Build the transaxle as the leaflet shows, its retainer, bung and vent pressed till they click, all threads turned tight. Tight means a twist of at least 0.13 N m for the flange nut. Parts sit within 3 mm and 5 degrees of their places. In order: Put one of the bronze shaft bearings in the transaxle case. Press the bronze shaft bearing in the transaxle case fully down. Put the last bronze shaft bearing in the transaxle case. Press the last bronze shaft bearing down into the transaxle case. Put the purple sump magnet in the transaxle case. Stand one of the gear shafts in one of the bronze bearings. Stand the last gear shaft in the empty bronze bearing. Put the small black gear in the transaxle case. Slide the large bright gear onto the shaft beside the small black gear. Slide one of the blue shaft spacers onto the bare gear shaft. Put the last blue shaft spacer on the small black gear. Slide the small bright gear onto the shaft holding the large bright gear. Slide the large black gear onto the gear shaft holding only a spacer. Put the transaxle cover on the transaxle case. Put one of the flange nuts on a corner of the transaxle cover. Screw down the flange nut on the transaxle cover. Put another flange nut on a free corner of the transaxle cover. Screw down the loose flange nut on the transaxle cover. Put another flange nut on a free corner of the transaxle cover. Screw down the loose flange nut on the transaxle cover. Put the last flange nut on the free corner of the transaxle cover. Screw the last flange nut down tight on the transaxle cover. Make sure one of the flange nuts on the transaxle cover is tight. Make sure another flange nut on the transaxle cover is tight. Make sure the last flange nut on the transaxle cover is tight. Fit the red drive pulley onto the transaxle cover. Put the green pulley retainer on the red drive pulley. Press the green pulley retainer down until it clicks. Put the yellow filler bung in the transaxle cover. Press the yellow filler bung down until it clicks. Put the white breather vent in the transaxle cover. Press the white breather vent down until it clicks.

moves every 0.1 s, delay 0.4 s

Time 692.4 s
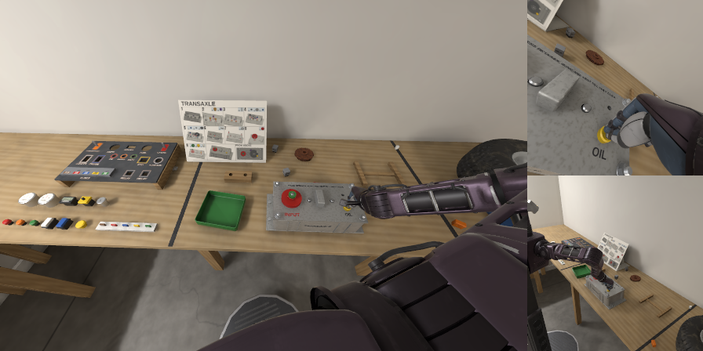C549 R575634332500600501528499596000t513537604i520540605m506541605r492534552l482533547e604540283 E480550

hold
R503518500r499501498l500501499
R503512500
R503506499
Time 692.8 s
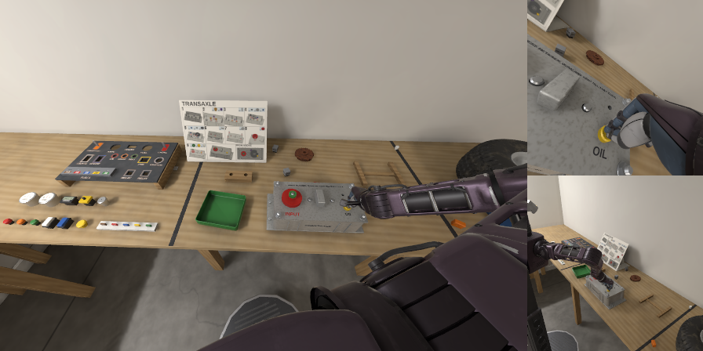C549 R575635332500600501528499596000t513537603i519540605m505541604r492534549l482534544e605541284 E480550

R503501499r500501499
R502497499
R501496499r500501499
hold
Rr500501500
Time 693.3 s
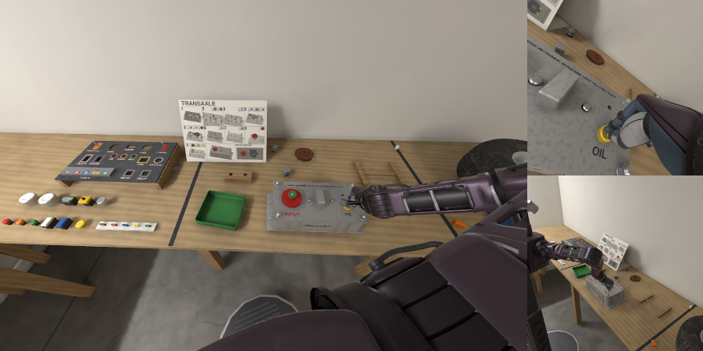C549 R575634331500600500528500596000t513537603i519540605m505540604r491535548l482535543e604540282 E480550

hold
hold
hold
Rt501504499i500499500m500500499l500500499
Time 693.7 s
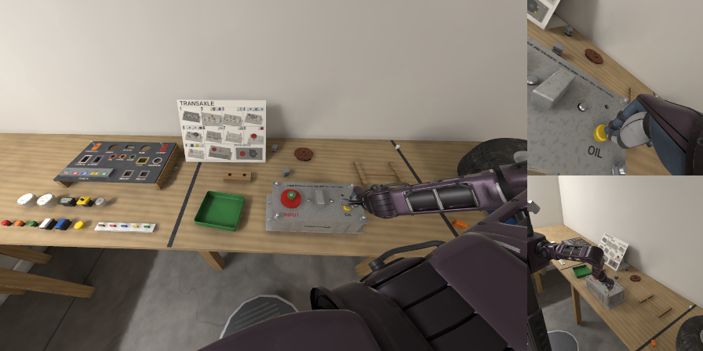C549 R575633330500600500529500596000t512536604i519540605m505540605r491536547l482535543e603538282 E480550

R499501500i501500500m500501500r500499501l500500501
Rt500504499r500499502l501499502
Rr500499503
Rm500499500l501499502
Rt500503499i500501500
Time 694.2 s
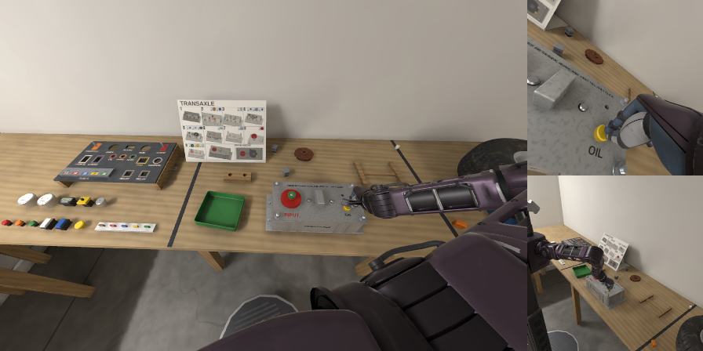C549 R575633330500600500529500596000t512535604i520540605m505540604r492536547l482535543e603538282 E480550

Rr500500501
Rl500500501
Rr500499501
Rt500499499i501505501m500503500l500500501
Rt500490500i501513502m500512501r500499502l500500501
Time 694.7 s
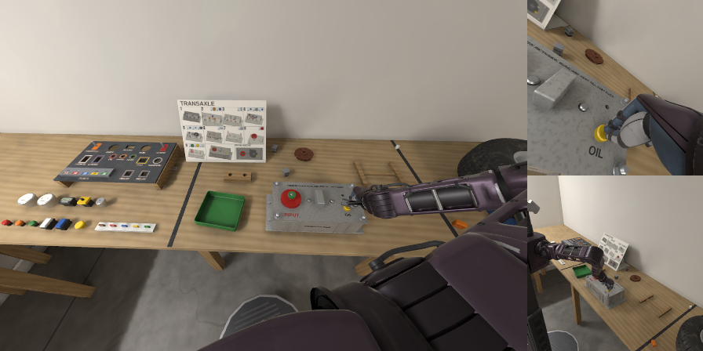C549 R575634330500600500529500596000t512535604i520540605m505541605r492535551l482534546e603538282 E480550

Rt500483500i501519501m500517500r500499503l500500502
Rt500484500i501518500m500517500
Rt500490500i500513499
Ri499507499r500500502l500500501
Ri499502499
hold
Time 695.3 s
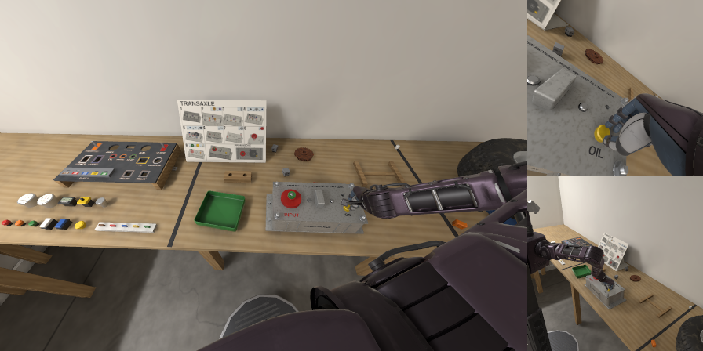C549 R575634330500600500529500596017t512524604i521552607m505554605r492534553l482534548e603538282 E480550

Rl501499501
hold
R497503500
R495508500
R495509500
R496507500
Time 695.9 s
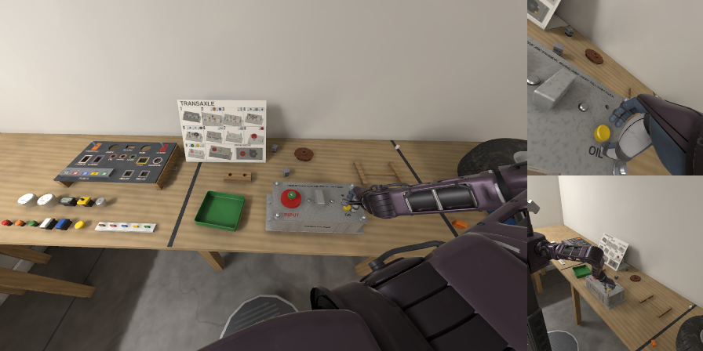C549 R575634330500600500529500596032t512517604i520561605m505562605r492533556l482533549e603538282 E480550

hold
hold
R499500500
hold
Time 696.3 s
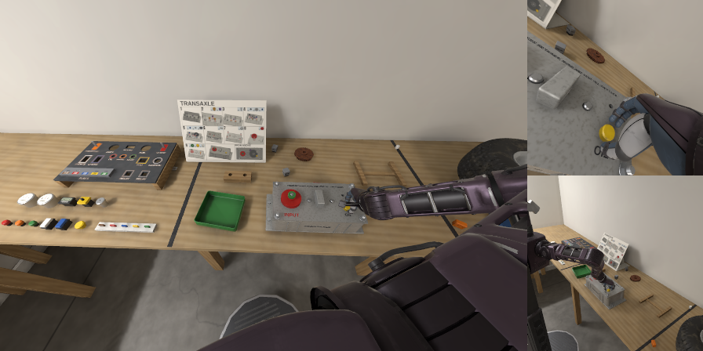C549 R574636330500600500529500596032t512517604i520561605m505562605r492533556l483533550e604542282 E480550

hold
hold
Rt501501500
Rm501500500
hold
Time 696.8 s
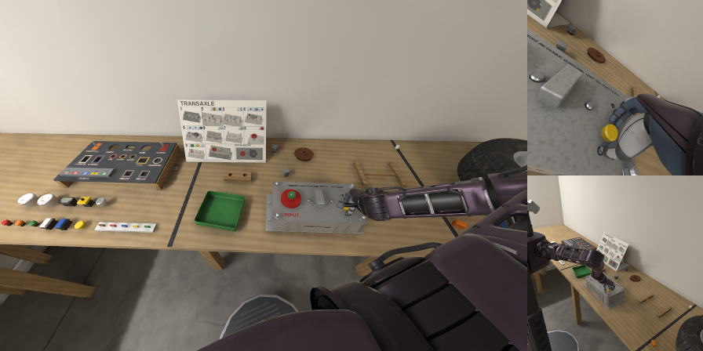C549 R573637331500600500529500596031t513517604i520561605m506562605r492533556l483533550e604543282 E480550

hold
Rt500505500i500496500m500495500
hold
Ri500496500m500495500
Rt500503500i500496500m500495500
Rt500504500i500496500m500495500
Rt500501500i500496500m499500500
Ri499500500m500499500
Rt500505499i499499500m500498499r500501498l500500499
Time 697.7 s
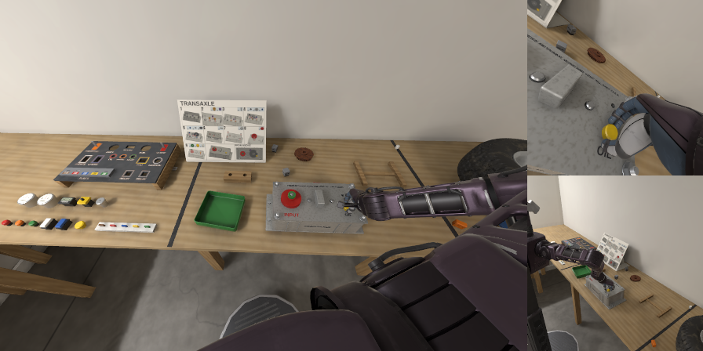C549 R573637331500600500529500596023t513521604i520557605m506557605r492533556l483533550e604543282 E480550

R499499500m500497499r500500498l500500498
R499498500i500498499m500497499r500500497
R499497500i500497499l500500498
R499495500
hold
Ri500498500r500501499l500501499
